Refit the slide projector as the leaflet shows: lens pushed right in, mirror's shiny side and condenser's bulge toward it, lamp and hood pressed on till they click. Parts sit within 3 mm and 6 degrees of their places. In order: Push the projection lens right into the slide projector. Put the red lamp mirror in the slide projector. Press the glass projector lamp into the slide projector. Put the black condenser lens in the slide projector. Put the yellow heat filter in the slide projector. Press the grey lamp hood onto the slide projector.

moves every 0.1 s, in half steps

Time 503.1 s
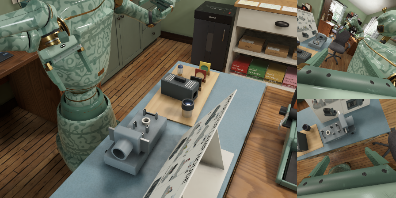C538 R441621435537591480445504417110e351589437 L499607559444506417419474552110e498654647

hold
B502500500
B506498502
B511497504
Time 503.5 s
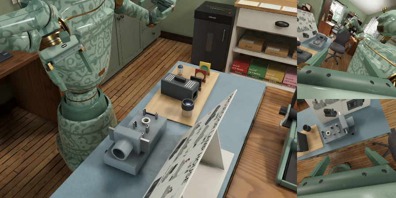C538 R442621434537590480445504416110e352589436 L501607558445506417419474552110e499654646

L501500498 B517496505
B521494506
B524493507
B526493508
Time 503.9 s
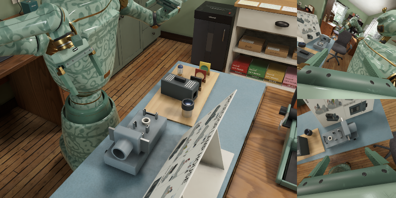C538 R453622429538590480447504415110e361589430 L508607554446506416418474551110e504654642

B526493508
R499498502 B525494507
B522495506
B518495506
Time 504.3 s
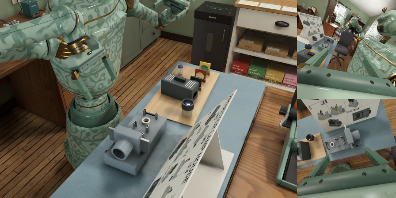C538 R464621423538591481449504414110e373589423 L517607550448506415417474549110e511654638

B513496504
B507498502
hold
hold
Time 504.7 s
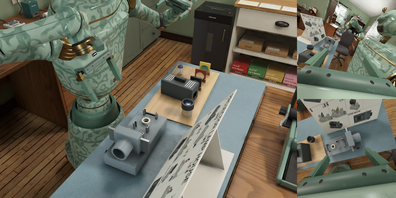C538 R467621422538591481449504414110e377589420 L519607549449506414416474548110e513654636

hold
hold
hold
L498498504
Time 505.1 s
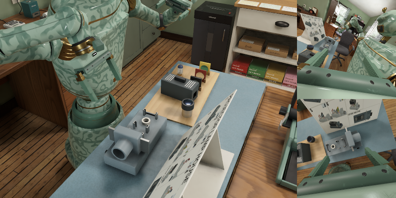C538 R467621422538591481449504414110e377589420 L519607549449506414416474548110e513654636

L500498509499500497500e496488516
L502498517500498496500e491476534
L504496523501496494500e486462547
L503492529500496491500e481448556
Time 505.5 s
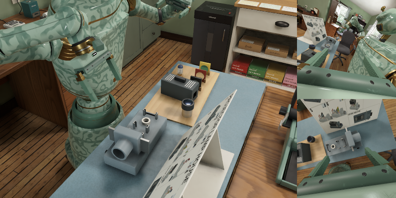C538 R467621422538591481449504414110e377589420 L520607553451508414415477547110e511649643

L503488531501496489500e477434563
L503484531501494489500e472422564
L504478527502494488500e470404563
L502474522505494487500e469394556
